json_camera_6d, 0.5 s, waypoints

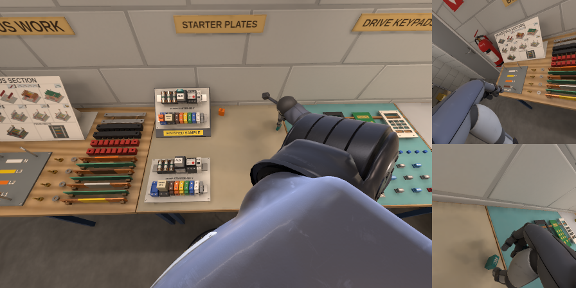R 327 -112 860, 0 53 84, 69 -61 39, 20, tips 14 22 124, 15 71 125, 6 43 74, -10 40 66, -22 39 60. L -567 158 251, 0 54 84, 70 61 -39, 96, tips 15 12 123, 21 -106 124, 4 -106 125, -13 -107 122, -28 -104 102. Base. Head -44 57. Camera 727, 0 -54 -84
{"right": {"position": [0.327, -0.112, 0.860], "rotation": [-0.725, -0.582, 0.367, 0.688, -0.612, 0.389], "gripper": 0.020, "thumb": [0.014, 0.022, 0.124], "index": [0.015, 0.071, 0.125], "middle": [0.006, 0.043, 0.074], "ring": [-0.010, 0.040, 0.066], "little": [-0.022, 0.039, 0.060]}, "left": {"position": [-0.567, 0.158, 0.251], "rotation": [0.719, -0.587, 0.373, 0.695, 0.605, -0.387], "gripper": 0.096, "thumb": [0.015, 0.012, 0.123], "index": [0.021, -0.106, 0.124], "middle": [0.004, -0.106, 0.125], "ring": [-0.013, -0.107, 0.122], "little": [-0.028, -0.104, 0.102]}, "base": [0.000, 0.000, 0.000], "head": [-0.768, 1.003]}

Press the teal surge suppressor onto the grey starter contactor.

{"right": {"position": [0.326, -0.099, 0.879], "rotation": [-0.724, -0.583, 0.369, 0.689, -0.610, 0.391], "gripper": 0.017, "thumb": [0.015, 0.026, 0.124], "index": [0.015, 0.068, 0.125], "middle": [0.006, 0.043, 0.074], "ring": [-0.010, 0.040, 0.066], "little": [-0.021, 0.039, 0.060]}, "left": {"position": [-0.567, 0.158, 0.251], "rotation": [0.719, -0.587, 0.373, 0.695, 0.605, -0.387], "gripper": 0.096, "thumb": [0.015, 0.012, 0.123], "index": [0.021, -0.106, 0.124], "middle": [0.004, -0.106, 0.125], "ring": [-0.013, -0.107, 0.122], "little": [-0.028, -0.104, 0.102]}, "base": [0.000, 0.000, 0.001], "head": [-0.768, 1.003]}
